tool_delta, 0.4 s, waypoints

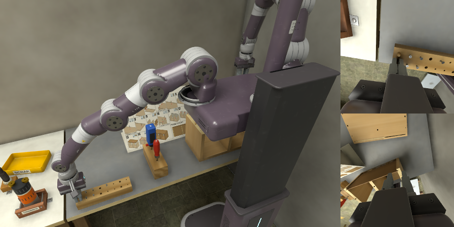R 399 536 1110, 0 100 -1, 99 0 17, 26. L -403 802 535, 0 100 0, 92 0 38, 6. Base. Camera 1659, -1 57 82, 100 2 0

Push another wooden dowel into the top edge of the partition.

R500500500 L503507461500500500494 B500500500
